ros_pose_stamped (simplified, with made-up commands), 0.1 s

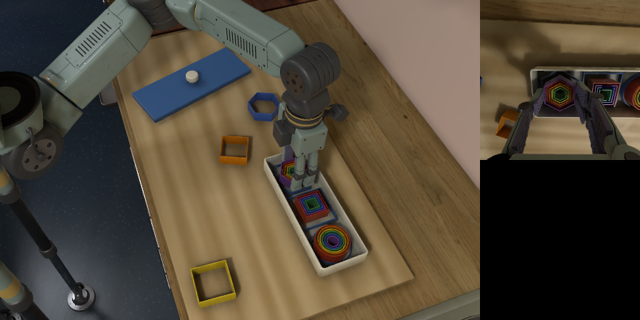R 692 -183 961, 0 0 -100, 4 -100 0, 53. Base. Camera 402 -672 1727, 21 56 -80, 94 -34 1
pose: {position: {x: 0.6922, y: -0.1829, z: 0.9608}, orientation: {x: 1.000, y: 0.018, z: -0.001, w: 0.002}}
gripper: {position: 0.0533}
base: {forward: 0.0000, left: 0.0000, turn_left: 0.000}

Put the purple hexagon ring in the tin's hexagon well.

pose: {position: {x: 0.6922, y: -0.1829, z: 0.9568}, orientation: {x: 1.000, y: 0.018, z: -0.001, w: 0.002}}
gripper: {position: 0.0688}
base: {forward: -0.0001, left: 0.0001, turn_left: 0.000}
